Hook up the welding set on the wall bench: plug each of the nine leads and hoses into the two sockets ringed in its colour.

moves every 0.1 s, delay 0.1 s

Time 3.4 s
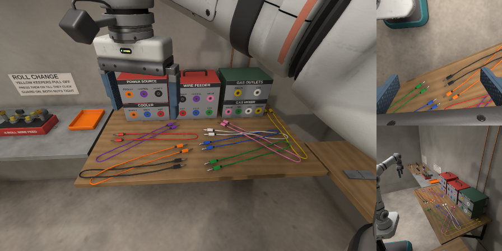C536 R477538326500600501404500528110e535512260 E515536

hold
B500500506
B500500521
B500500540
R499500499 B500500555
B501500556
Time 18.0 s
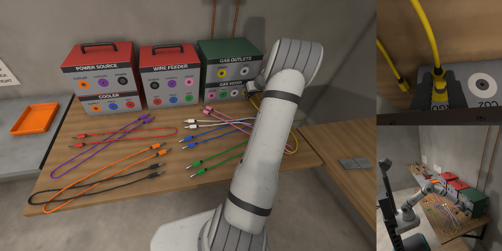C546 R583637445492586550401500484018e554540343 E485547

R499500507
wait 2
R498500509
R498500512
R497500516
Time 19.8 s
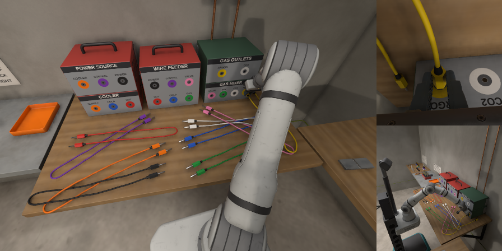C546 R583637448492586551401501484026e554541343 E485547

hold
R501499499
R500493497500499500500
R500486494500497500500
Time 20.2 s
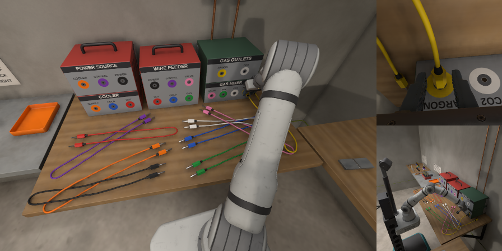C546 R583637447492586551401501483034e554540343 E485547

R497478487499491499500
R492474478498483499524
R483477466497477499500
R476484457496473499500
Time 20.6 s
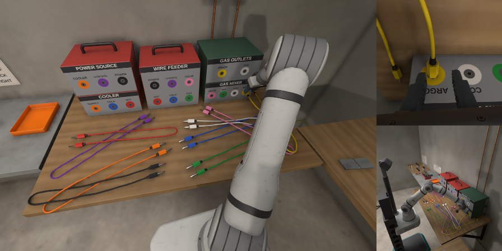C546 R578627437481587545408501460047e553534336 E485547

R471491451496471498500
R469493449496471497500
R469494447497471497500
R469493447497471497500
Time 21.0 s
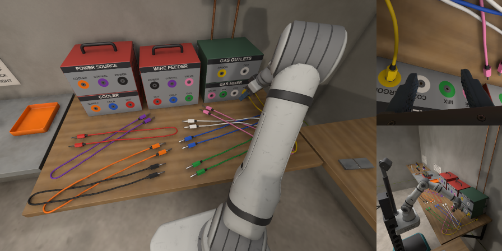C546 R567624420471590533428502431058e549526327 E485547

R470494447497470497500
R470494448497470497500
R470494448497471496500
R471494447498471496500
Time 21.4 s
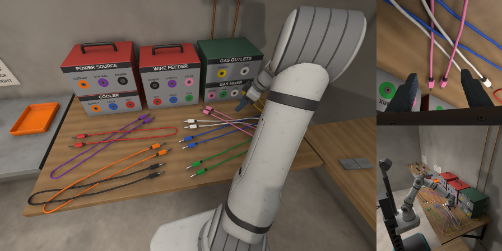C546 R555622399465592516461501408058e543519316 E485547

R471493447498471496500
R471493447499471496500
R471493448499471496500
R472494448499470496500
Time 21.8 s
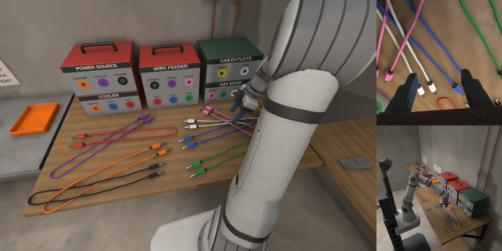C546 R543619379467594501499501400058e535513304 E485547

R473494449500470496500
R473494449501471496500
R473493449501472496500
R474493451501474496500
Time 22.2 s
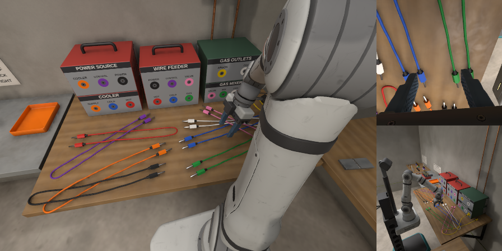C546 R532616359475596490539501408058e527509288 E485547

R479495461501479497500
R485496472500486499500
R493498486500493500500
hold
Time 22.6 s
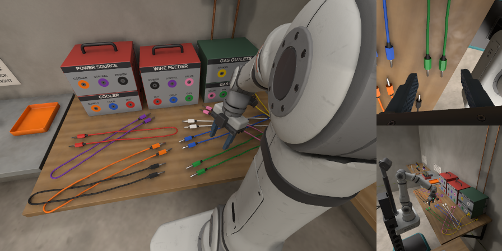C546 R525614347480597486558501418058e524508276 E485547

hold
hold
hold
R496509497498500502480
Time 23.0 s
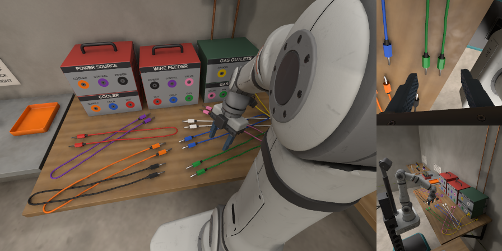C546 R525614347480597486558501419058e524508276 E485547

R491522493496500504500
R484539488494500508500
R480549485493500510500
R479552483492500512500
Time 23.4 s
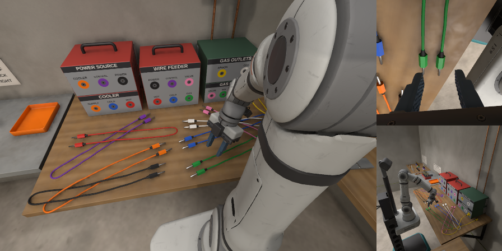C546 R518631342469593478558500419038e526509287 E485547

R480548484492500511500
R483539486494501508500
R486530488496501505500
R490521492
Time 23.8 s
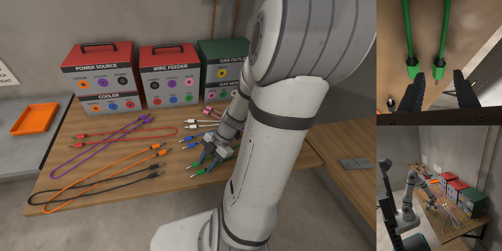C546 R512645337460587472558500418038e529513306 E485547

R494514495
R497506498
hold
hold
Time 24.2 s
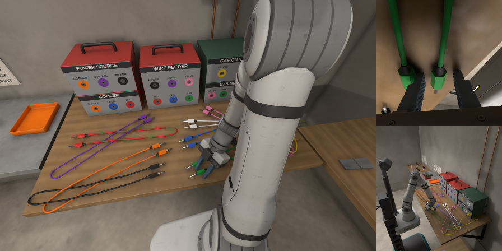C546 R510648335459587471558500418038e529514310 E485547

R500500500
hold
R500500500500500500462
hold
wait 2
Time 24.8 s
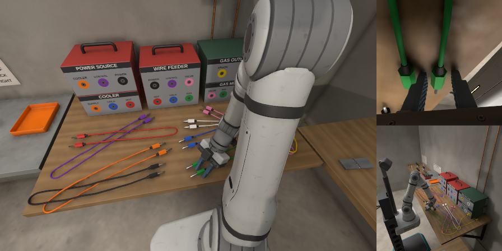C546 R510648336459587472558500418023e529514310 E485547

hold
hold
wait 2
R501494501500501501500
R503485503500503501500
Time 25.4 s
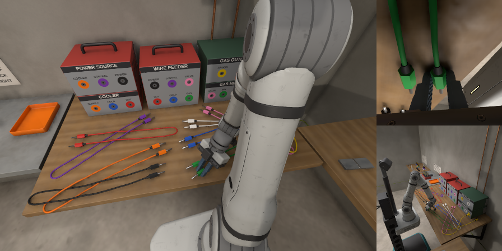C546 R510648335459587471558500418018e529514309 E485547

R505472506500510500500
R506463509500518500500
R508462517500525500500
R511468528500528500500
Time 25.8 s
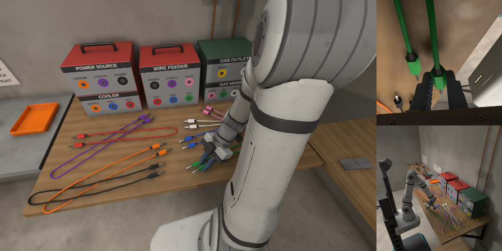C546 R513635340454587482538501407018e528510294 E485547

R516481544499530500500
R521492555500530501500
R525499561500530501500
R526500562500530500500
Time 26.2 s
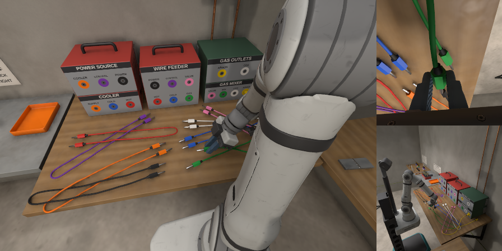C546 R521630359449586501498500400018e531511297 E485547

R525500562500531499500
R526500562501531499500
R527500562501531500500
R527500561501530500500
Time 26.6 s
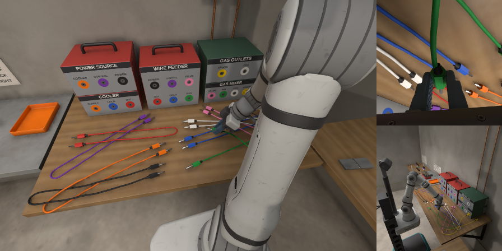C546 R531630380454586520461500408018e536514307 E485547

R527500561500530500500
R527500561500530500500
R528500561501531500500
R528501559501531499500
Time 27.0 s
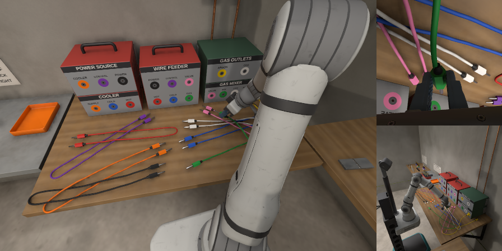C546 R544630407467586539424500435018e539518317 E485547

R524505554501531499500
R520511547500530499500
R512517538500527500500
R504518530501522500500
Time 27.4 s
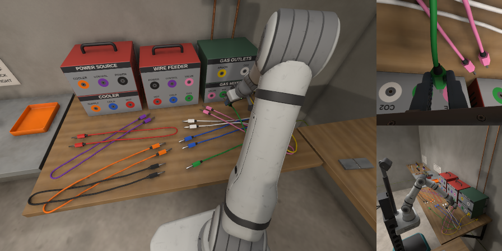C546 R552633425484586548406500467018e540524328 E485547

R499514522501514499500
R497509515
R499504508500502500500
R499501503
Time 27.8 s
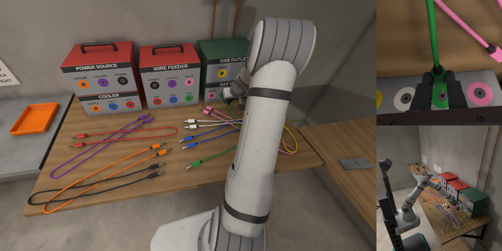C546 R552638433492586551401501484018e539528333 E485547

R499499500500500500500
hold
hold
R498500507
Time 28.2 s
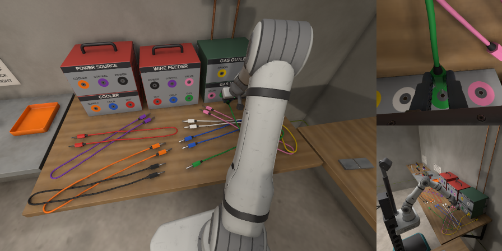C546 R552638433492586551401501484018e539528333 E485547

R496500515
R495501519
R496500518500501500500
R497499517
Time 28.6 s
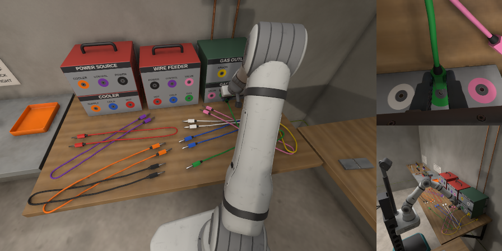C546 R551638440493586550401501484018e538531337 E485547

R497499518
R496499522
R496499522
R496499522
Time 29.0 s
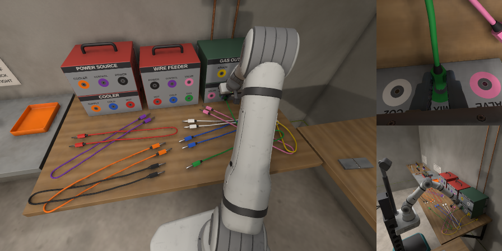C546 R550638444493587548401500485018e538533342 E485547

hold
hold
R499499505
R500500499
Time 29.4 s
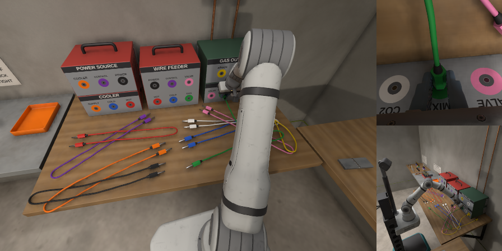C546 R550638445493587548401500484018e538534342 E485547

R500500498
hold
hold
R500499500500500500500
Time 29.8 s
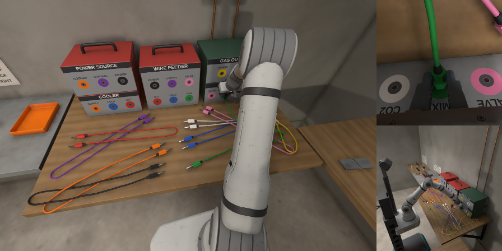C546 R550638444493586550401501484018e538533340 E485547

hold
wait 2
R500500499500500500516
hold
hold
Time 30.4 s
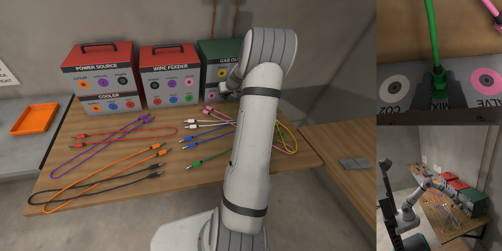C546 R550638444493586550401501484018e538533340 E485547

hold
R500499500
hold
hold
R500495498
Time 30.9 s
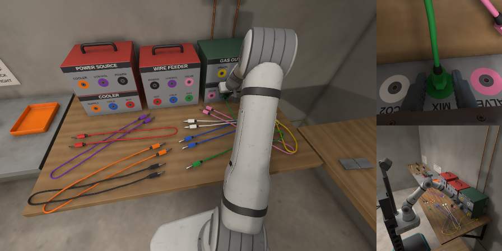C546 R550638444493586550401501484034e538533340 E485547

R500490496500499500500
R500481492499493500500
R498475488498487500524
R494475484497480499500
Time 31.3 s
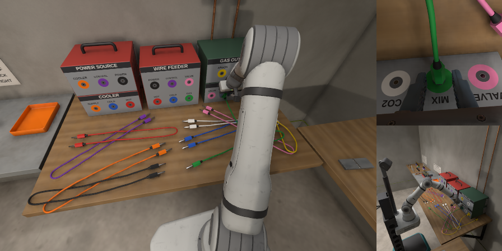C546 R550633442490587549402501479034e538530336 E485547

R487480481496476498500
R483486480495473498500
R480490480495472498500
R480491479496472497500
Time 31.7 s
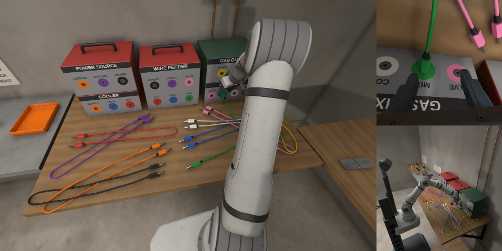C546 R543625434476590536417501444058e538527333 E485547

R480491478496472497500
R480490478497473496500
R481491478497473496500
R481491479497473496500
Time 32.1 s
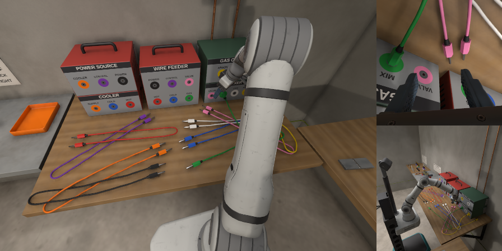C546 R536622427471593523440501420058e536525330 E485547

R482490479497472496500
R482490479498472495500
R482490479499473495500
R482491479499473495500
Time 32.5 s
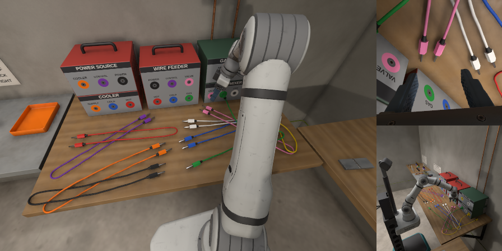C546 R529618418471595508475501403058e532524328 E485547

R483491480499474495500
R486492483499479496500
R489494486500485497500
R494496492500492499500
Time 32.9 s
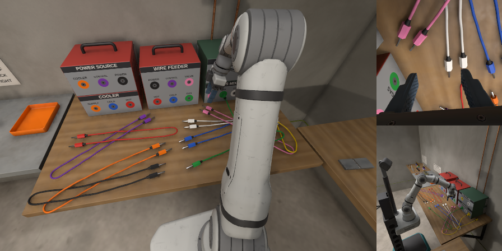C546 R522615411476597498507500400058e529521325 E485547

hold
hold
R501501500500500500500
hold
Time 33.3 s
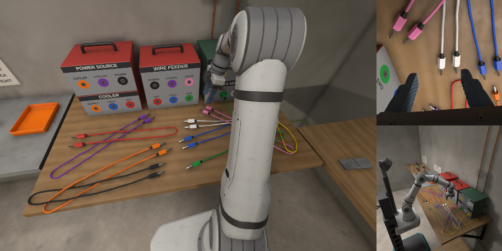C546 R521614410476597497512500401058e528521325 E485547

R498504499500500501476
R494512499499501503500
R488526497499503507500
R481542496499504511500
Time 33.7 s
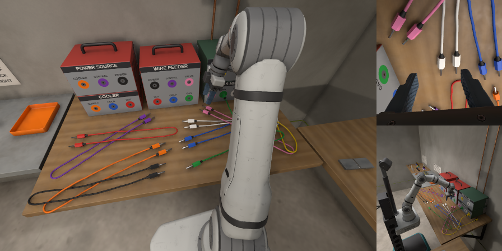C546 R520618410474596497512500401049e528522327 E485547

R476551494499505514500
R475552494499506514500
R477546495499506513500
R480537497500504509500
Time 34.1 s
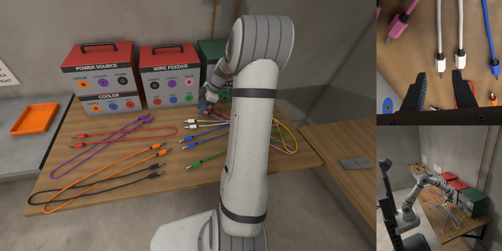C546 R510637407457590498504500400034e530528335 E485547

R484527499500502505500
R489518500500501502500
R494511499
R497505500
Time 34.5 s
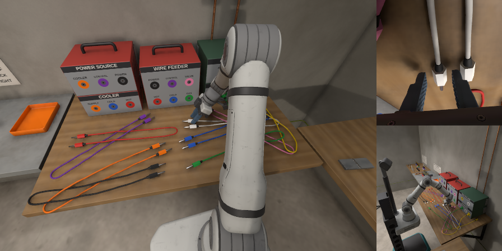C546 R504648407450587499502500400034e529532340 E485547

hold
hold
hold
R501499500500500500466
hold
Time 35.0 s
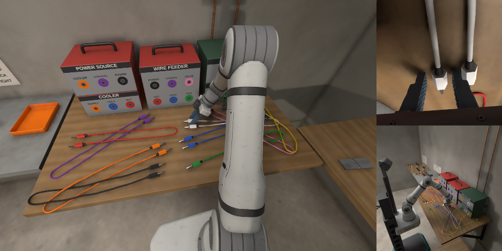C546 R504648407451587499502500400034e529532340 E485547

hold
hold
hold
hold
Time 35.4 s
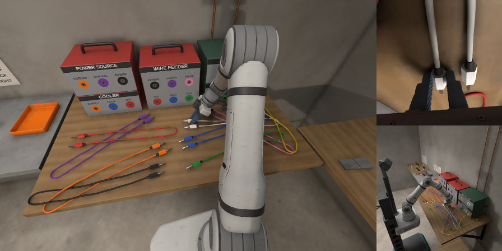C546 R504648407451587499501500400018e529532340 E485547

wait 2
R502493500500501500500
R505485500500503500500
R508471501500511500500
R512461503500519500500
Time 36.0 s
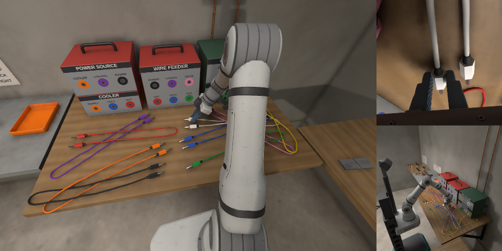C546 R506641407451587504492500400018e529529336 E485547

R522461508500525500500
R535469513500528500500
R550483520500531500500
R561493522500531500500
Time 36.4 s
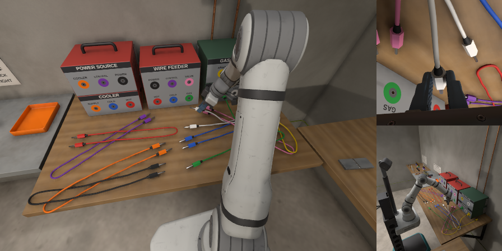C546 R522630413456587523454500411018e533522326 E485547

R568499523500531500500
R570500524501531500500
R569500524501531500500
R568502523500531499500
